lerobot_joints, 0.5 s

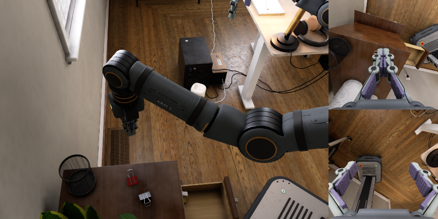R joints 55 0 59 0 -114 0, 642 -216 1015, 0 0 -100, 0 -100 0, 106. L joints 49 25 55 17 -105 -43, 609 427 969, 2 -1 -100, -48 -88 0, 0. Torso joints 769. Camera 251 721 1614, 40 -49 -78, -77 -63 0
{"right_j1.pos": 54.6, "right_j2.pos": 0.0, "right_j3.pos": 59.1, "right_j4.pos": 0.0, "right_j5.pos": -113.6, "right_j6.pos": 0.0, "right_grip.pos": 100, "left_j1.pos": 49.3, "left_j2.pos": 24.6, "left_j3.pos": 55.1, "left_j4.pos": 17.2, "left_j5.pos": -105.2, "left_j6.pos": -42.7, "left_grip.pos": 0, "t1.pos": 768.8}

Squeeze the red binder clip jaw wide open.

{"right_j1.pos": 54.7, "right_j2.pos": 0.0, "right_j3.pos": 58.9, "right_j4.pos": 0.0, "right_j5.pos": -113.5, "right_j6.pos": 0.0, "right_grip.pos": 100, "left_j1.pos": 44.6, "left_j2.pos": 29.4, "left_j3.pos": 52.1, "left_j4.pos": 20.8, "left_j5.pos": -99.9, "left_j6.pos": -50.3, "left_grip.pos": 0, "t1.pos": 768.8}
